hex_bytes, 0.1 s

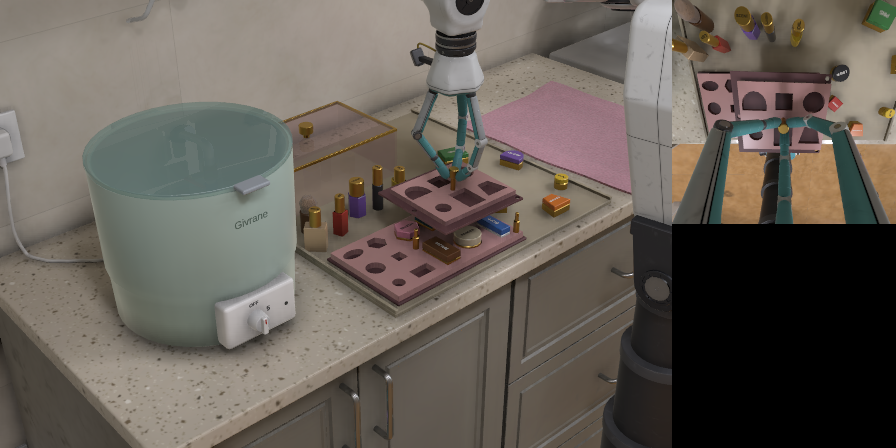R 157 751 1407, 1 100 1, 99 -1 17, 9, tips 0 -11 197, 8 5 198, -10 7 199. Base. Camera 879, -2 51 86, 100 4 0

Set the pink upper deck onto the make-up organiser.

800800800800800800C21800800800800800800800800800800800800
